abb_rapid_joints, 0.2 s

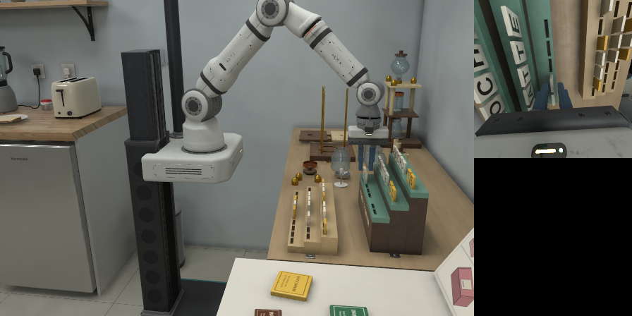R joints 15 37 98 0 45 -105, 601 -145 149, 1 0 -100, -100 0 -1, 18. Torso joints 541. Base. Camera 445 -1396 577, -18 93 -31, 98 18 -3
MoveAbsJ [15.0,37.0,98.1,0.0,44.5,-105.2], vmax, fine, tool0;
g_MoveTo 18.0;
Set_torso [540.8];
Set_base [0.0,0.0,0.0];

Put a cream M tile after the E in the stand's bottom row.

MoveAbsJ [16.6,32.2,103.6,0.0,44.0,-106.9], vmax, fine, tool0;
Set_base [0.2,0.0,0.0];
